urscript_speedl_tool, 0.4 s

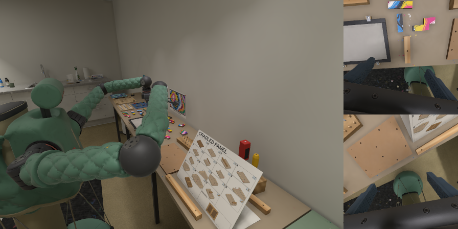R -72 421 934, -1 100 0, 16 0 -99, 110. L -210 466 1405, -1 100 0, 16 0 -99, 110. Base. Camera 1515, -1 36 93, 100 3 0

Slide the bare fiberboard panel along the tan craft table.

speedl(in_tool([-0.035, 0.001, -0.015, 0.00, 0.03, 0.00]), a=5) # right
rq_move(0) # right
speedl(in_tool([-0.033, 0.002, -0.016, 0.00, 0.03, 0.00]), a=5) # left
rq_move(0) # left
set_base([0.130, -0.164, 0.299])
